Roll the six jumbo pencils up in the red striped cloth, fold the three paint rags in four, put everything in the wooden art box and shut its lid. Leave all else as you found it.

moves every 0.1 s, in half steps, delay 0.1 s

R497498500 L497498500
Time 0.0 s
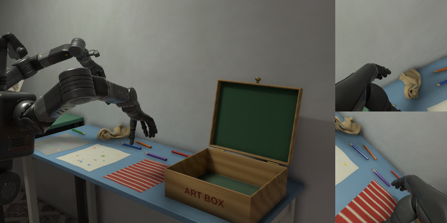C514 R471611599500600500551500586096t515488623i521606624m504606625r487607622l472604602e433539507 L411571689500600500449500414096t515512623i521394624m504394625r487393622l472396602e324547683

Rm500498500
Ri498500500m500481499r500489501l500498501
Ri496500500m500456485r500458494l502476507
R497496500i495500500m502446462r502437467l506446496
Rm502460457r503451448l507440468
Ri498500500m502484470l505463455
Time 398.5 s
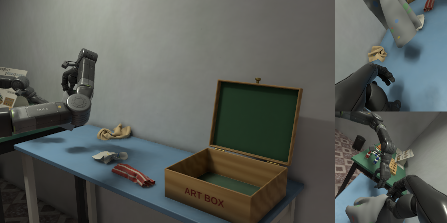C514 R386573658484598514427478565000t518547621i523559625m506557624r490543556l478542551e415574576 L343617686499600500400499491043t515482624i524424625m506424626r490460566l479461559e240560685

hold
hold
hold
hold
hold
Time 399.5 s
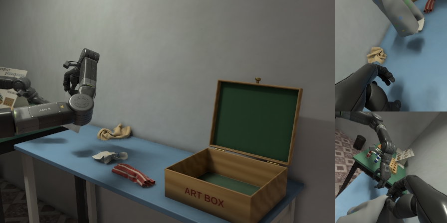C514 R385573659484598514427479565000t518547621i523559625m506557624r490543556l478542551e417574575 L343617686500600500400500491043t515482624i524424625m506424626r490460566l479461559e241560684

hold
hold
hold
hold
hold
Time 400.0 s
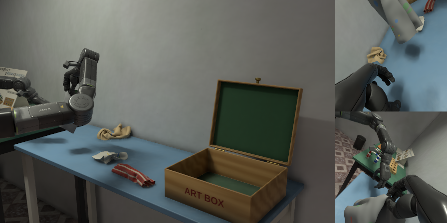C514 R385573659484598514427479565000t518547621i523559625m506557624r490543556l478542551e417574575 L343617686500600500400500491043t515482624i524424625m506424626r490460566l479461559e241560684

hold
hold
hold
hold
hold
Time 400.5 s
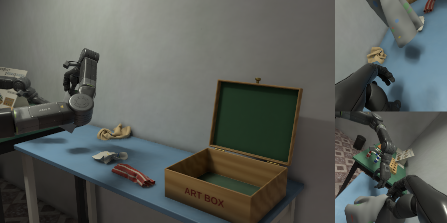C514 R385573659484598514427479565000t518547621i523559625m506557624r490543556l478542551e417574575 L343617686500600500400500491043t515482624i524424625m506424626r490460566l479461559e241560684

hold
hold
hold
L500498497496496498500t500501500i500499500
L503498498491492495500m500499500
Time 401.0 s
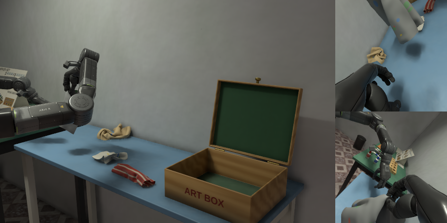C514 R386573659484598514427479565000t518547621i523559625m506557624r490543556l478542551e417574575 L343617686500600499401500490043t515482624i524424625m506424626r490460566l479461559e241560684

L506498498483488491500
L508496497479486489500
L508498497477484487500
L508498497476482486500
L508500497475482487500
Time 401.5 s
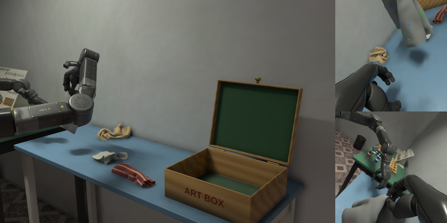C514 R385573659484598514427479565000t518547621i523559625m506557624r490543556l478542551e417574575 L345617685509598484402506479045t515483624i524423625m506423626r490460566l479461559e239563684

L506500498475482487500t500501500i500499500
L509498498476482488500
L508498497477482487500m500499500
L508500497477482487500
L506502495475482487500t500501500
